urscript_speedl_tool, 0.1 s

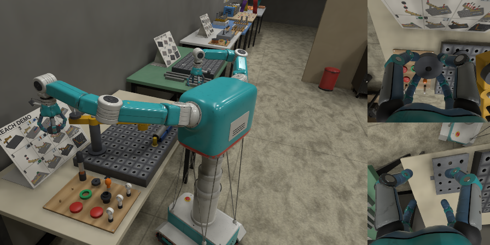R 131 688 1716, -1 100 0, -95 -1 -31, 80, tips 0 -47 123, 47 0 123, 0 47 123, -47 0 123. L -530 651 996, -2 100 0, -50 -1 87, 48, tips 0 30 123, 31 0 123, 0 -31 123, -30 0 123. Base. Camera 868, 4 50 86, 100 -7 0

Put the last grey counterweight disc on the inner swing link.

speedl(in_tool([0.000, 0.000, 0.000, 0.00, 0.00, 0.00]), a=5) # right
rq_move(93) # right
set_thumb([0.000, 0.000, 0.000]) # right
set_index([0.000, 0.000, 0.000]) # right
set_middle([0.000, 0.000, 0.000]) # right
set_ring([0.000, 0.000, 0.000]) # right
speedl(in_tool([-0.111, 0.140, -0.153, 0.00, 0.00, 0.00]), a=5) # left
rq_move(189) # left
set_thumb([0.000, 0.000, 0.000]) # left
set_index([0.000, 0.000, 0.000]) # left
set_middle([0.000, 0.000, 0.000]) # left
set_ring([0.000, 0.000, 0.000]) # left
set_base([0.000, 0.000, 0.00])
